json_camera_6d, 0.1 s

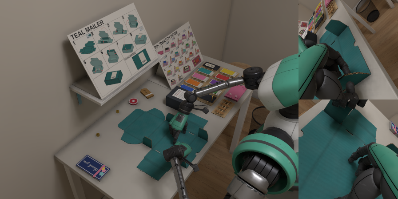R 155 196 1465, 1 77 64, -60 51 -62, 56, tips 16 -3 124, 15 92 126, 7 44 73, -10 41 65, -21 39 59. L 153 284 1322, -8 63 77, -60 58 -54, 7, tips 17 -25 105, 20 -50 106, 7 -44 72, -10 -40 65, -21 -40 59. Base. Camera 1112, -1 -76 -64
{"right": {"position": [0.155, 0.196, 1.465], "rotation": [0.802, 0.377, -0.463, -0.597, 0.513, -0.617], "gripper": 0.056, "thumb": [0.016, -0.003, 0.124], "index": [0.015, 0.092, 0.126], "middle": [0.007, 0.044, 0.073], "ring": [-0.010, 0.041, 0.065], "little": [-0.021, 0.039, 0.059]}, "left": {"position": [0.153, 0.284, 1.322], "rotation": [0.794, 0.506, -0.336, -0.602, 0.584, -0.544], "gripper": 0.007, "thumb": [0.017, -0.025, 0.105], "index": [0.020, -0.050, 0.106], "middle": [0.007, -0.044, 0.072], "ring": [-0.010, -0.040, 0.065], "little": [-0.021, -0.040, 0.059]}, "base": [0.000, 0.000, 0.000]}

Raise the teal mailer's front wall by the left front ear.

{"right": {"position": [0.157, 0.208, 1.477], "rotation": [0.803, 0.370, -0.467, -0.596, 0.522, -0.610], "gripper": 0.053, "thumb": [0.015, 0.000, 0.124], "index": [0.015, 0.093, 0.126], "middle": [0.007, 0.044, 0.073], "ring": [-0.010, 0.041, 0.065], "little": [-0.021, 0.039, 0.059]}, "left": {"position": [0.151, 0.284, 1.324], "rotation": [0.795, 0.505, -0.337, -0.602, 0.585, -0.544], "gripper": 0.000, "thumb": [0.018, -0.036, 0.102], "index": [0.022, -0.041, 0.101], "middle": [0.006, -0.044, 0.069], "ring": [-0.010, -0.040, 0.062], "little": [-0.020, -0.040, 0.056]}, "base": [0.000, 0.000, 0.000]}
